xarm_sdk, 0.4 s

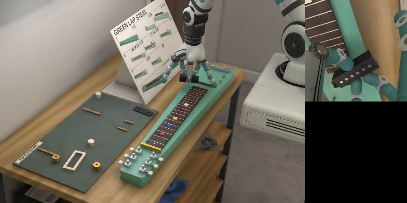R 473 -232 84, 1 0 -100, 35 -94 0, 21, tips 0 -19 132, 89 -29 145, 10 15 132, -10 15 133, -95 -31 143. Base. Camera -56 1243 976, 35 -77 -54, -90 -44 4
arm.set_servo_cartesian([473.2, -232.3, 84.4, 180.0, -0.4, 20.3])
arm.set_gripper_position(112)
arm.move_thumb(0.0, -19.3, 132.1)
arm.move_index(89.0, -28.7, 145.1)
arm.move_middle(10.1, 14.9, 132.4)
arm.move_ring(-10.1, 14.8, 132.7)
arm.move_little(-95.0, -30.9, 143.1)
base.move(0.0, 0.0, 0.0)

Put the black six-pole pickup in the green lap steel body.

arm.set_servo_cartesian([432.4, -297.9, 64.0, 179.9, -0.2, 0.1])
arm.set_gripper_position(33)
arm.move_thumb(0.0, -12.4, 127.9)
arm.move_index(89.4, -28.9, 144.7)
arm.move_middle(8.1, 8.6, 128.0)
arm.move_ring(-7.4, 8.7, 128.3)
arm.move_little(-99.3, -32.4, 139.4)
